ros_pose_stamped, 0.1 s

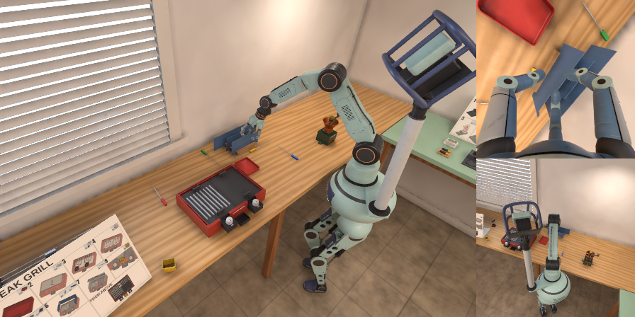R 569 -201 152, 37 -6 -93, 76 -55 34, 39, tips 0 -28 147, 24 14 146, -24 14 147. Base. Camera 456 1149 1103, 9 -76 -64, -99 -16 4
pose: {position: {x: 0.5693, y: -0.2008, z: 0.1516}, orientation: {x: 0.867, y: 0.459, z: 0.154, w: 0.113}}
gripper: {position: 0.0392}
thumb: {thumb_x: 0.0000, thumb_y: -0.0276, thumb_z: 0.1468}
index: {index_x: 0.0240, index_y: 0.0136, index_z: 0.1465}
middle: {middle_x: -0.0240, middle_y: 0.0135, middle_z: 0.1470}
base: {forward: 0.0000, left: 0.0000, turn_left: 0.000}

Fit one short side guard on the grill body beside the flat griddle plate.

pose: {position: {x: 0.5690, y: -0.2005, z: 0.1517}, orientation: {x: 0.867, y: 0.459, z: 0.154, w: 0.114}}
thumb: {thumb_x: 0.0000, thumb_y: -0.0283, thumb_z: 0.1468}
index: {index_x: 0.0245, index_y: 0.0143, index_z: 0.1465}
middle: {middle_x: -0.0245, middle_y: 0.0138, middle_z: 0.1472}
base: {forward: -0.0021, left: -0.0127, turn_left: 0.006}
